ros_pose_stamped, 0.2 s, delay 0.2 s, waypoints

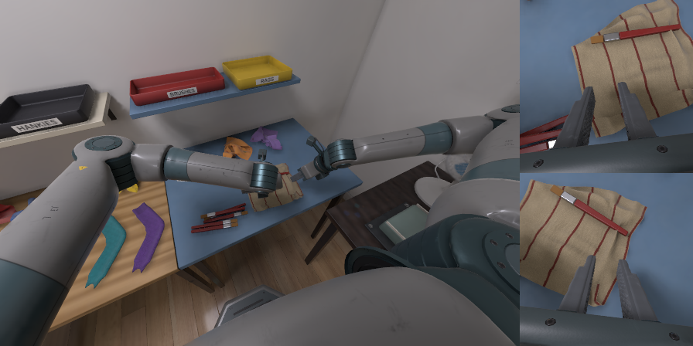R 498 -359 80, 47 13 -87, 20 -98 -4, 31. L 502 -189 82, 47 -16 -87, -26 -97 3, 34. Base. Head -23 49. Camera 126 -33 651, 60 -25 -76, -38 -92 0
right_pose: {position: {x: 0.4982, y: -0.3589, z: 0.0803}, orientation: {x: -0.963, y: -0.092, z: -0.249, w: 0.045}}
right_gripper: {position: 0.0311}
left_pose: {position: {x: 0.5021, y: -0.1888, z: 0.0823}, orientation: {x: 0.959, y: -0.122, z: 0.252, w: 0.050}}
left_gripper: {position: 0.0339}
base: {forward: 0.0000, left: 0.0000, turn_left: 0.000}
head: {pan: -0.395, tilt: 0.858}

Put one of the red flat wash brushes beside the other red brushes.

right_pose: {position: {x: 0.5186, y: -0.3637, z: 0.0841}, orientation: {x: -0.958, y: -0.185, z: -0.215, w: 0.050}}
right_gripper: {position: 0.0281}
left_pose: {position: {x: 0.5272, y: -0.2014, z: 0.0857}, orientation: {x: 0.938, y: -0.256, z: 0.225, w: 0.062}}
